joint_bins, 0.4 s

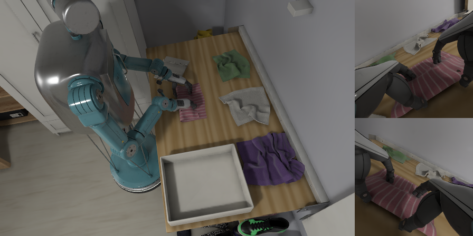R joints 9 13 -48 99 -13 -57 65, 397 -16 805, 7 30 -95, 100 -7 5, 78, tips 15 1 125, 21 94 125, 4 95 125. L joints 0 14 -27 104 5 -50 33, 403 87 805, 3 -31 -95, -100 6 -5, 67, tips 15 -9 126, 21 -90 127, 4 -92 125. Torso joints 390. Base. Camera 328 -798 1915, 1 55 -84, 98 -18 -11

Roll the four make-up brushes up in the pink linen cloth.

127 127 128 123 126 133 129 219 128 128 128 128 128 128 128 128 128 128 127 128 123 128 133 128 219 128 134 127 128 125 127 128 126 128 128 128 128 128
